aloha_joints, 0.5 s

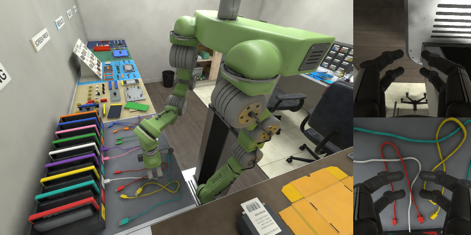R joints -50 -27 79 59 63 -149 26, 313 92 859, -4 0 -100, 8 100 0, 24, tips 19 -20 131, 18 20 130, -18 20 130, -18 -20 131. L joints 0 -49 31 54 164 60 -106, 18 198 462, -27 0 -96, 0 -100 0, 30, tips 18 23 147, 18 -23 147, -18 -23 147, -18 23 147. Torso joints 669. Base. Camera 379 489 1495, -29 -72 -63, -94 34 4
[0.001, -0.850, 0.533, 0.940, 2.861, 1.043, -1.848, 0.24, 0.018, 0.023, 0.147, 0.018, -0.023, 0.147, -0.018, -0.023, 0.147, -0.018, 0.023, 0.147, -0.871, -0.465, 1.377, 1.037, 1.097, -2.597, 0.453, 0.19, 0.019, -0.020, 0.131, 0.018, 0.020, 0.130, -0.018, 0.020, 0.130, -0.018, -0.020, 0.131, 0.669, 0.000, 0.000, 0.000]

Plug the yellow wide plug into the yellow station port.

[-0.012, -0.859, 0.538, 0.949, 2.864, 1.049, -1.841, 0.24, 0.018, 0.023, 0.146, 0.018, -0.023, 0.147, -0.018, -0.023, 0.147, -0.018, 0.023, 0.147, -0.846, -0.182, 1.142, 1.032, 1.015, -2.552, -0.306, 0.19, 0.019, -0.020, 0.131, 0.018, 0.020, 0.130, -0.018, 0.020, 0.130, -0.018, -0.020, 0.131, 0.668, 0.000, 0.000, 0.000]
